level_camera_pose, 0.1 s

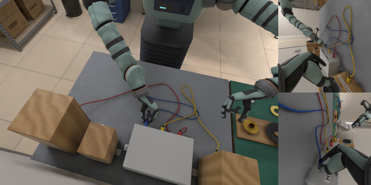R 48 590 212, -21 73 -65, 95 0 -31, 2, tips 14 29 104, 14 50 106, 6 38 54. L 334 479 190, -18 71 -68, 97 0 -25, 26, tips 13 -13 105, 13 -66 105, 6 -37 62. Base. Camera 635, 2 86 51, 100 -3 0
R512647303479573435595500469002t500500500i500500500m500500500 L584620298482571432597500475026t500500500i500500500m500500500 B500500500

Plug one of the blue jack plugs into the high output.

R511648301478573435595500469001t501524489i503477489m500500499 L584620297482571432597500475026m500500499
